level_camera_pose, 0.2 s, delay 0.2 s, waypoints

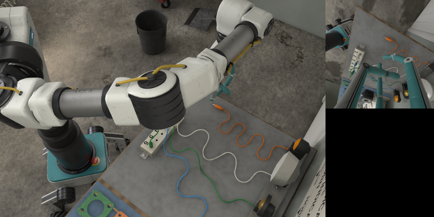R 129 805 569, -13 97 -21, 77 -3 -63, 46, tips 0 53 154, 15 9 199, -15 9 200. Base. Camera 935, -4 84 54, 100 5 0
R532701392487597479577497437046t500500500i500500500m500500500 B500500500

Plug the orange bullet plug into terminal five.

R547714395467593517575537445046t500500501i501499500m500499500
